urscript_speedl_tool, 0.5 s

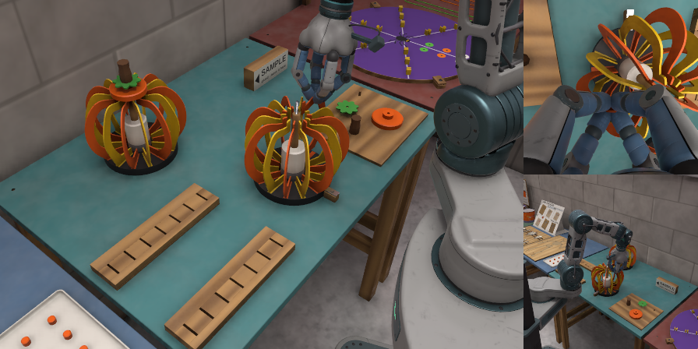R 116 568 843, -13 98 -16, -98 -14 -10, 4, tips 0 -11 157, 12 0 156, 0 12 157, -12 0 157. Base. Camera 748, 0 69 73, 100 -1 0

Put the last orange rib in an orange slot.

speedl(in_tool([-0.001, -0.001, 0.010, 0.00, 0.00, 0.00]), a=5)
rq_move(255)
set_thumb([0.000, 0.000, 0.000])
set_index([0.000, 0.000, 0.000])
set_middle([0.000, 0.000, 0.000])
set_ring([0.000, 0.000, 0.000])
set_base([0.000, 0.000, 0.000])
